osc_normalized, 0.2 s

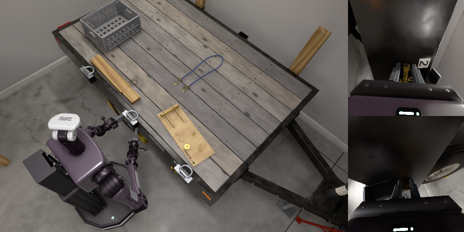R 438 109 636, 69 70 -16, -23 0 -97, 18. L 440 271 633, 95 -19 23, -23 0 97, 29. Base. Camera 80 -594 2246, 36 33 -88, 73 -68 4

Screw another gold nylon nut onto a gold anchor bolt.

[0.001, 0.001, -0.008, 0.000, -0.331, 0.002, 0.99, -0.004, 0.000, 0.008, 0.001, 0.454, -0.002, 0.47, 0.000, 0.000, 0.000]
